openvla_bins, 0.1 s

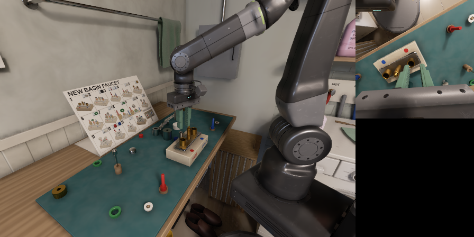R 21 19 589, 0 91 42, -79 26 -55, 23. Base. Camera 441, 0 -91 -42

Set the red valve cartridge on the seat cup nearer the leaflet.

121 139 115 129 119 126 53 128 128 128
